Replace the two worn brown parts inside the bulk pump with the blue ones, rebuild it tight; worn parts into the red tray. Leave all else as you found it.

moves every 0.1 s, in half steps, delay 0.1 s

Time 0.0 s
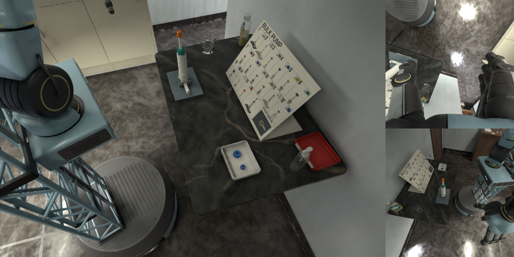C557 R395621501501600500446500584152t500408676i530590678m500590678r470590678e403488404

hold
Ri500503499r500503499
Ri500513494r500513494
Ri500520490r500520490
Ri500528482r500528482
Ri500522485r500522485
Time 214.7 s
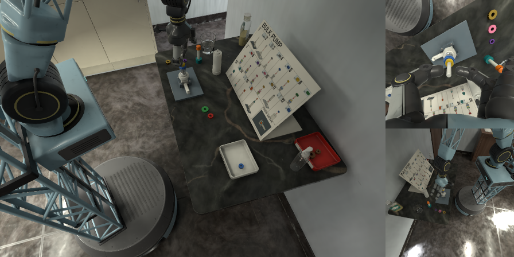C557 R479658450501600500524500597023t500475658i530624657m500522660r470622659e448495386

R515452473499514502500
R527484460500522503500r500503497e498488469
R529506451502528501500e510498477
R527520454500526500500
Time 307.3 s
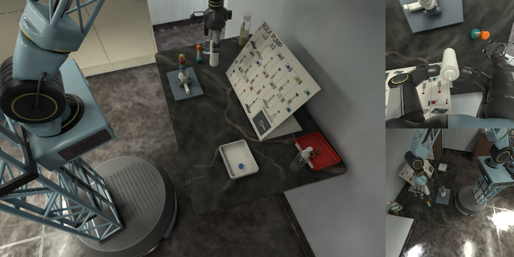C557 R514657467501600500479500598036t500469658i530600674m500528660r470596676e471512389

R459438477499406502500i500497501
R460440479499406502500
R460442479499408502500i500496502
R460442479500410503500
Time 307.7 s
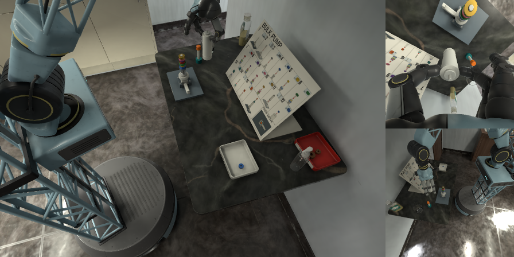C557 R504642462501600500415501553036t500469658i530597676m500528660r470595676e469505376

R462442480500410503500
R462444480499410502500
R462446480499410502500e498490445
R460452479499408502500
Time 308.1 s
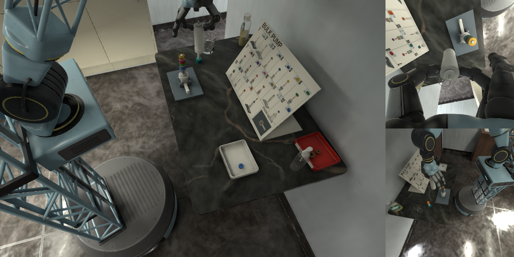C557 R496631458501600501400501495036t500469658i530595676m500528660r470595676e467501363

R462464477497408503500
R459476480499406502500
R457486479500404503500
R459492477500404503500e533524452
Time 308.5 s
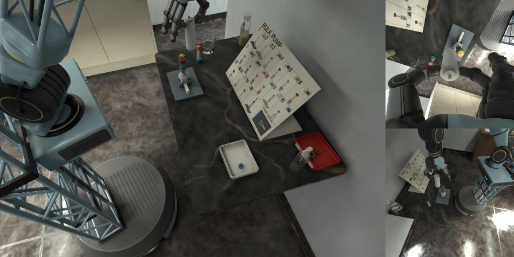C557 R487625454501600500429501430036t500469658i530595676m500528660r470595676e468501353

R462500480500408503500
R466510481499420502500
R476518487499446502500e545542478
R487522494499472502500e551548484
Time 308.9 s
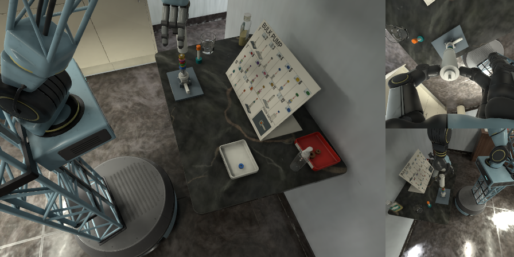C557 R480626450501600500480500402036t500469658i530595676m500528660r470595676e476508345

R497518497e531532492
hold
hold
hold
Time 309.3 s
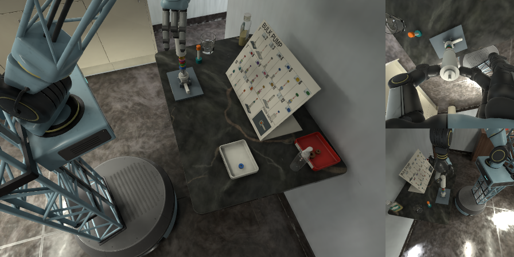C557 R479628450500600500484500401036t500469658i530595676m500528660r470595676e480512344

hold
hold
hold
hold
R503500500
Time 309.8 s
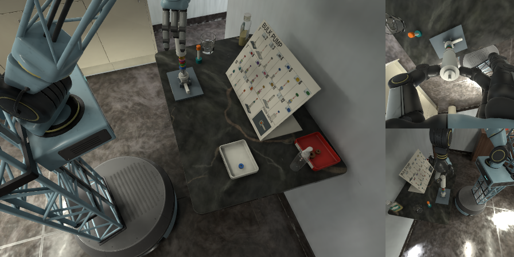C557 R479628450500600500484500401036t500469658i530595676m500528660r470595676e480513344

R506502502502500501500
R506506502
R503508500
R500508500
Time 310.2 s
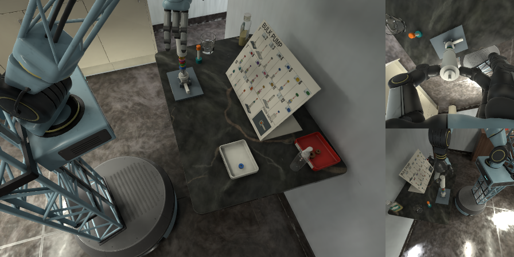C557 R480630450499600501484501401036t500469658i530595676m500528660r470595676e481514344

R500510500
R500512500
R500510500
R501510498
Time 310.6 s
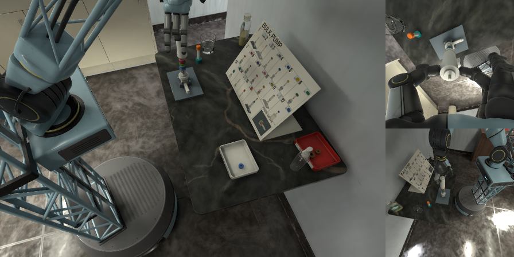C557 R480632450499600501484501401036t500469658i530595676m500528660r470595676e482514345

R501510498
R500510500
R500510500
R500510500
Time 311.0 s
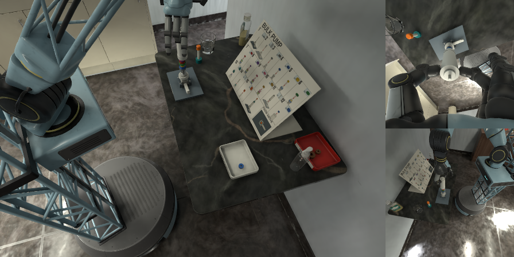C557 R480634450499600501484501401036t500469658i530595676m500528660r470595676e483515345

R500510500
R500500500
hold
hold
